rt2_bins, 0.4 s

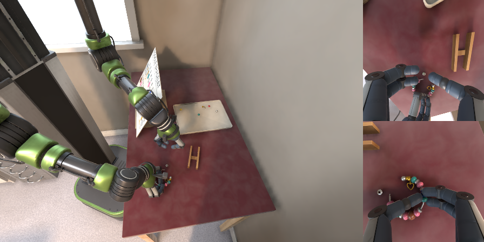R 477 -98 13, 36 12 -92, 27 -96 -2, 2, tips 0 -11 129, 12 6 129, -12 11 130. L 456 46 86, 0 0 -100, 100 -1 0, 16, tips 0 18 130, 12 -16 130, -12 -16 130. Base. Camera 625 -303 732, -20 61 -77, 94 35 2

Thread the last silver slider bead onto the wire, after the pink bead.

0 128 129 124 107 165 127 255 128 128 128 128 128 128 128 127 128 128 128 128 128 128 128 223 128 128 128 128 128 128 128 128 128 128 128 128
